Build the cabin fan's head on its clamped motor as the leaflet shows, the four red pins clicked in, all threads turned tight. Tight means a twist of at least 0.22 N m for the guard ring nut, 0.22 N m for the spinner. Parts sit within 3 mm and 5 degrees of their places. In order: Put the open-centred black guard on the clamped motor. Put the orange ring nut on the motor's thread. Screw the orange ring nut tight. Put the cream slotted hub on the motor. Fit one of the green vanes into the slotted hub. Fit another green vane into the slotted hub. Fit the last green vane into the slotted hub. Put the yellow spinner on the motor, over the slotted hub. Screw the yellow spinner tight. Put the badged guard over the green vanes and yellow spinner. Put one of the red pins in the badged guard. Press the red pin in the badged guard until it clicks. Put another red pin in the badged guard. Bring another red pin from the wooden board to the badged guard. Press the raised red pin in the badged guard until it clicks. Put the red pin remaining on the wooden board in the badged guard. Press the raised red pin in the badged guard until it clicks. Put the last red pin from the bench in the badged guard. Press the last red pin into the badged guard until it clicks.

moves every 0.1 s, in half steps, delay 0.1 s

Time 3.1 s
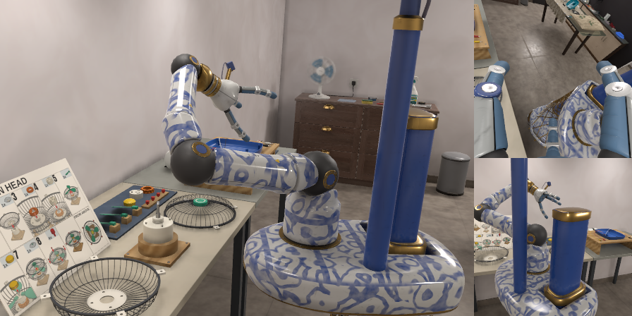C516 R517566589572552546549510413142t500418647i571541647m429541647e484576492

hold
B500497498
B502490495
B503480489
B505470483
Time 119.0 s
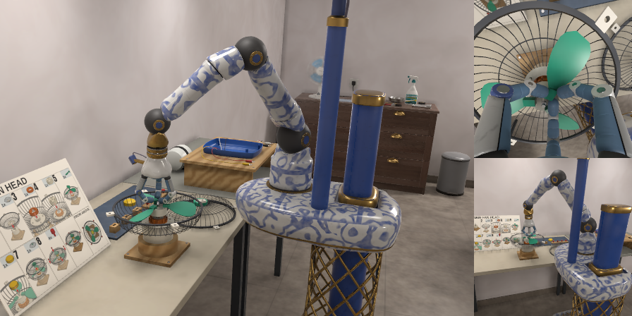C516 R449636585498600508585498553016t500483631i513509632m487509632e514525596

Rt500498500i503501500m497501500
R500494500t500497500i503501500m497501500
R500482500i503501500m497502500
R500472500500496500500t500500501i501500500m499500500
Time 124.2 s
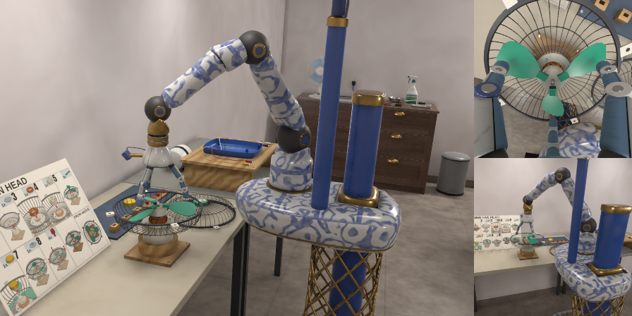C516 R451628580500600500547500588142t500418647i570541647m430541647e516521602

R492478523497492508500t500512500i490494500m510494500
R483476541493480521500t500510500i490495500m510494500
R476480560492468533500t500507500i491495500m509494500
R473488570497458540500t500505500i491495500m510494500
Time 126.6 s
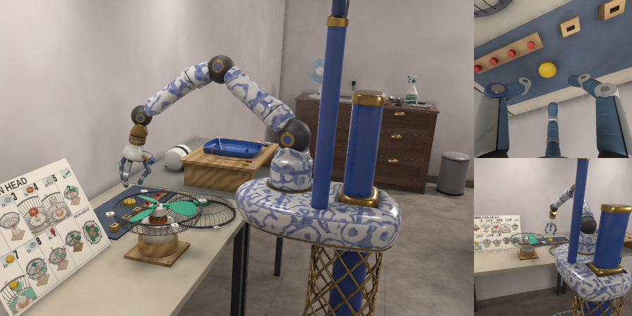C516 R411650665485599503410487458057t500463647i532518647m469518646e492543659

R493546513496482478500i500501500
R498532504497490488500
R498520502500496494500
R498510500500498498500
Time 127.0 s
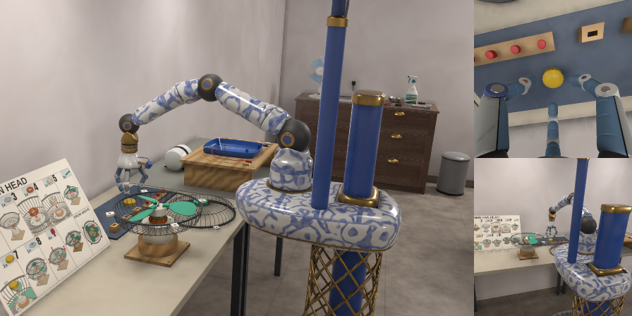C516 R410659668499600499416499446058t500463647i532518647m468518647e483559663

R500506500
hold
hold
R500500498
hold
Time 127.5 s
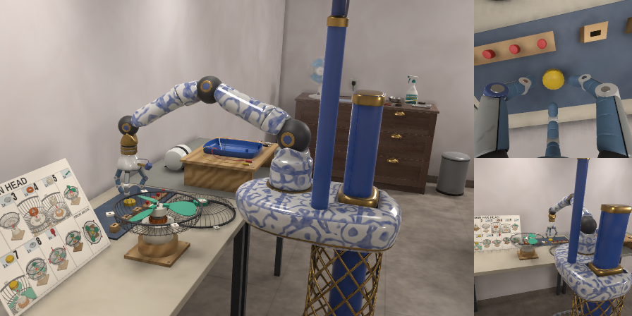C516 R410660668500600499416499446058t500463647i532519647m468518647e483561663

R500500500
hold
R500502500
R502518500
R502538498t500502500i498499500m502499500
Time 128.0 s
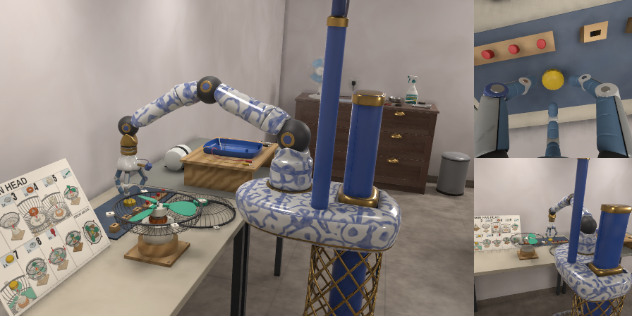C516 R410661668500600499416499446058t500463647i532519647m468518647e483561663

R500542498t500505500i496497500m504497500
R500532500i496497500
R500518500t500505500i496497500m504498500
Rt500505500i495497500m504498500
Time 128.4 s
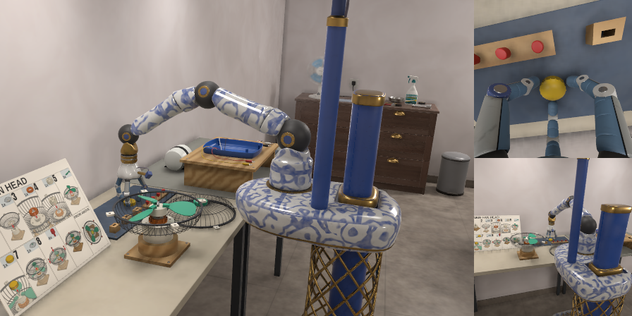C516 R410669667500600499416500446049t500467647i528516647m472516646e481566663

Rt500505500m504498500
Rt500505500i495498500m504498500
Rt500502500i495498500m504498500
Rt500507498i491495497m509495497
R500498500t500515494i481489491m519489491
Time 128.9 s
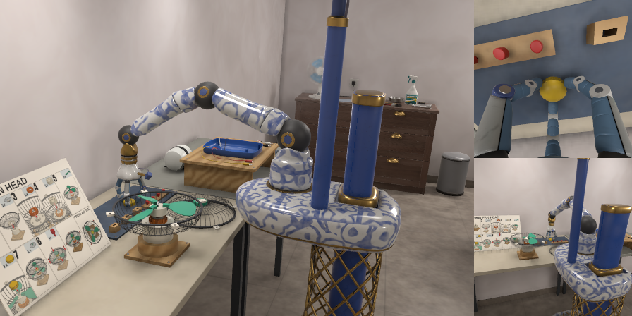C516 R410669667500600499416499446041t500472647i524514647m475515647e481566663

R500484500t500522490i473484484m527484485
R500468500
R502452500m524485486
R502444500500500498500t500519491
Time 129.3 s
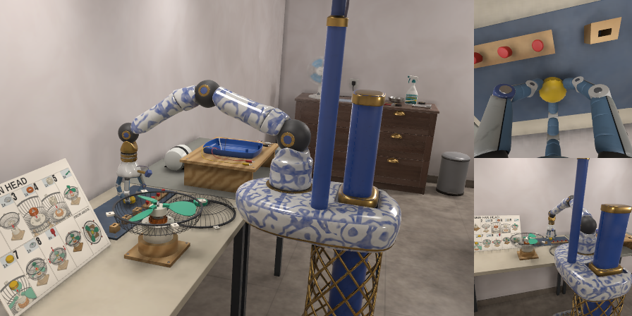C516 R410666667499600499416499446036t500474646i523513646m477514646e481564663

R500450500
R500466500
R500482500
hold
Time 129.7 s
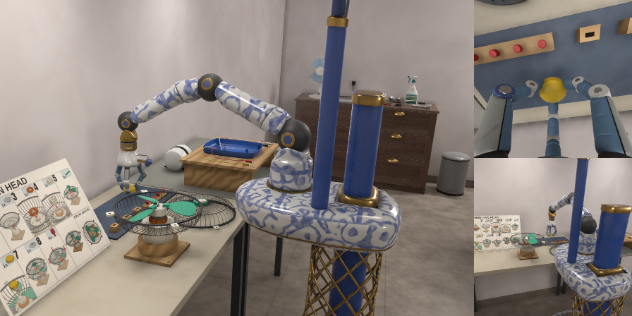C516 R410656667500600499416500446036t500475646i523513646m478514646e483559662

hold
hold
R504476494503494510500
R509452483507484520500e540430503
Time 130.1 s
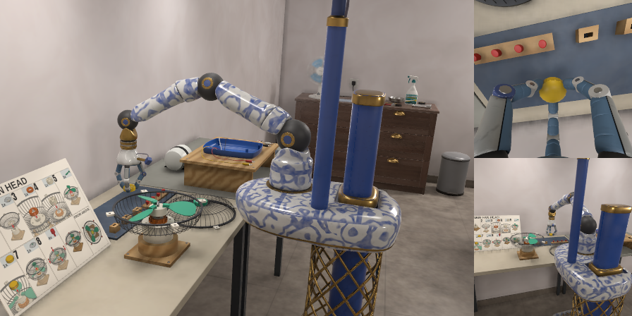C516 R410655667500600500416499445036t500475646i523513646m478514646e483558662

R522436464512464533500
R530436446519444541500
R539440429525434544500
R544450419527428540500
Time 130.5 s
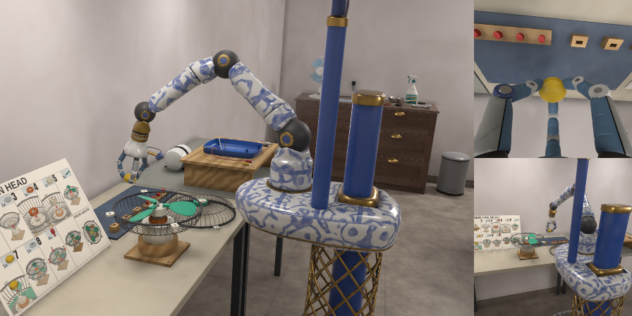C516 R414642659473596507439488422036t500475646i523513646m478514646e496539660

R548456406528420526500
R551458398531416510500
R553462394532414502500
R553466392532414500500
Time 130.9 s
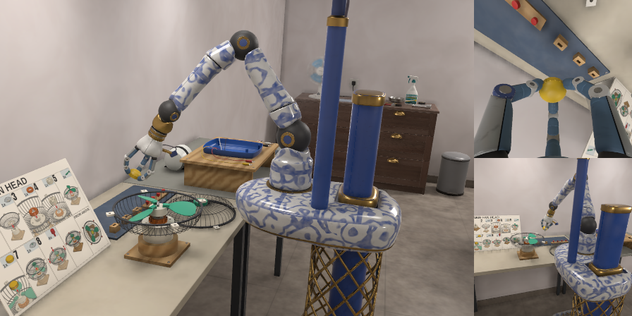C516 R424632638453588504495502400036t500475646i523513646m478514646e510522648

R553470392532414500500
R551474390532414500500
R551478390530414496500
R549482392530414492500
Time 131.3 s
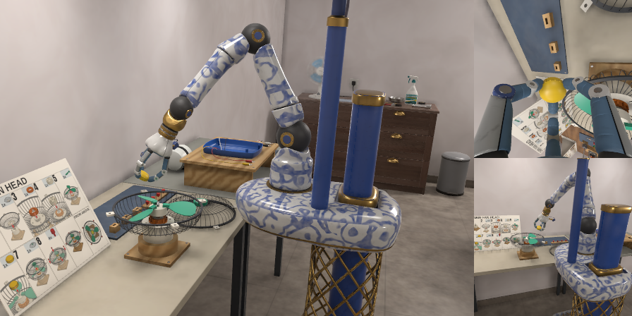C516 R435625615453588495555525421036t500475646i523513646m478514646e519516643

R543486399527418478500
R540490405526426464500
R538496409525430456500
R536502411523436454500
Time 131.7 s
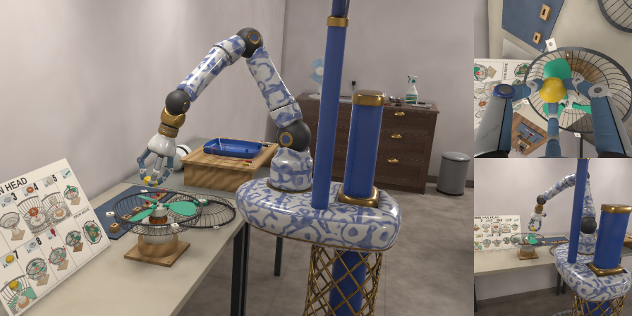C516 R445623594474596492593523471036t500475646i523513646m478514646e513520647

R531514426517454461500
R522524446510476473500
R514524473505490486500
R505518492
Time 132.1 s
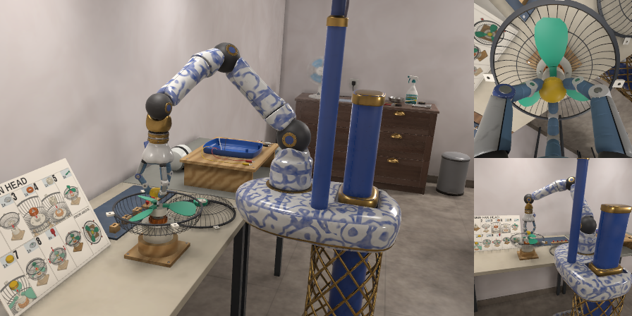C516 R451626580500600500600500501036t500475646i523513646m478514646e496532643

R500510500
R500504500
hold
hold
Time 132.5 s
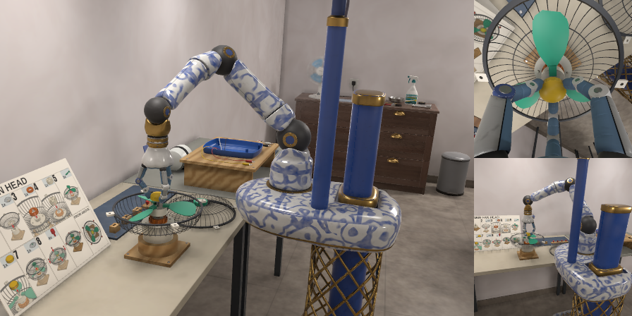C516 R452628580501600500600499501036t500475646i523513646m478514646e493534642

hold
R500508502500500502500
R500514502
R500514500
R500512500502508500500
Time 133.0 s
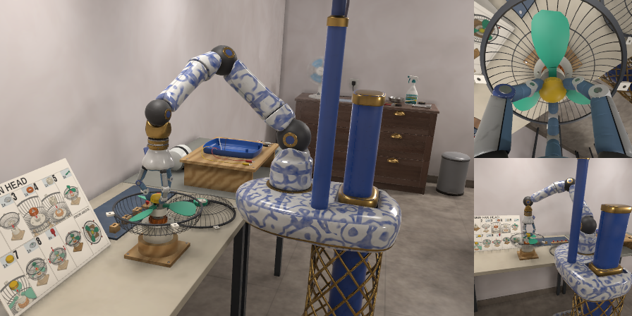C516 R452630580500600500600500502036t500475646i523513646m478514646e493534642

R500508500502544500500
R500502500500584500500
R500502500500604502500i475486486m522484487
R498502500500610502500e516482475
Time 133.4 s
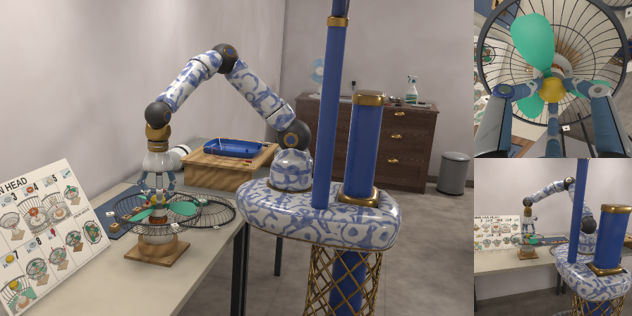C516 R452631580500600501592500462036t500474646i522512645m478513645e494533638

R498502500500610502500
R498502502500608502500
R498502502500608502500
R498502502500610500500
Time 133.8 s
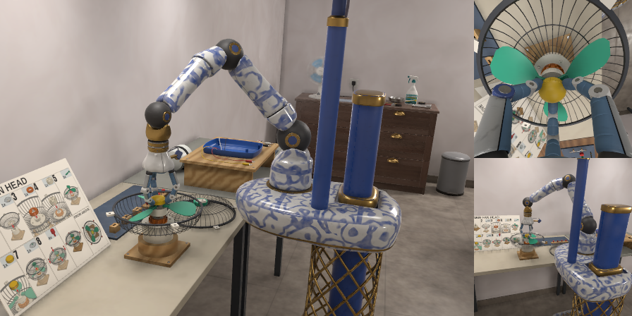C516 R452631580500600501537501407036t500474646i522512645m477513645e498529633

R498502502500610500500
R498502502500610502500
R500502502500608502500
R500502504500608500500
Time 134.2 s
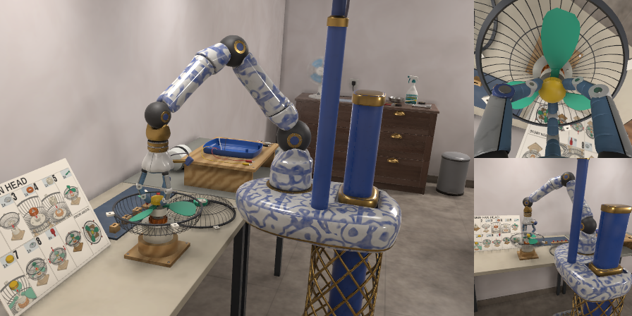C516 R452631579500600500459500409036t500474646i522512645m477513645e501525627

R500502504500610500500
R500502504502610500500
R500502504502610500500
R500502502502608500500
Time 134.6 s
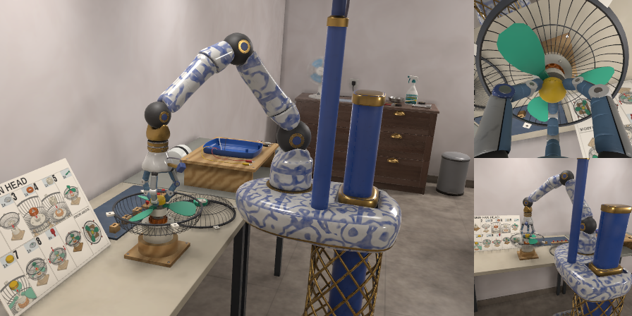C516 R451631579500600500406500466036t500474646i522513645m477513645e504523621

R502502502500608500500
R502502502500610500500t500520491i476485487
R502502504500610500500
R502502502500608500500
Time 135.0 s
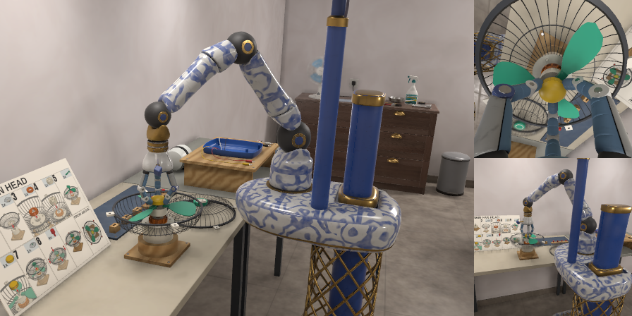C516 R451632580500600500410500544036t500474646i522512645m478513645e507522616

R502502502500608500500e507498483
R502502502500610500500
R502502502500610500500
R502502500500610498500
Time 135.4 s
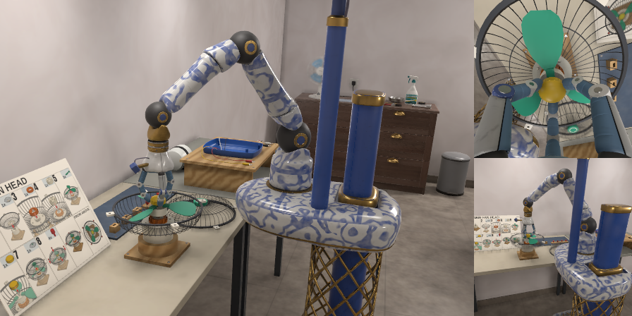C516 R451632580499600500469500595036t500474646i522512645m478513645e509521612

R502502500500608498500
R502502500500606500500
R502500500500598500500
R500500500500584500500t500516494i482489491m517488492
